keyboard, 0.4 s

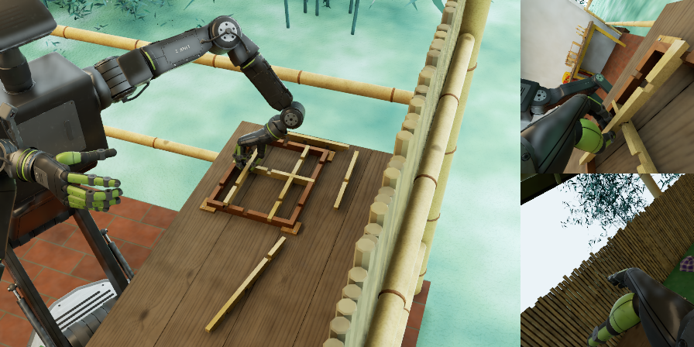R -282 701 809, 96 11 24, 26 -15 -95, 96, tips 15 -12 123, 21 106 124, 4 106 125, -13 107 122, -28 104 102. L -68 1180 1360, -22 91 -36, 92 7 -38, 6, tips 15 -36 123, 24 -57 125, 6 -57 125, -10 -40 61, -19 -35 60. Base. Camera 1998, -2 66 75, 100 3 0

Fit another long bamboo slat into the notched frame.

L> a1 f3 x6
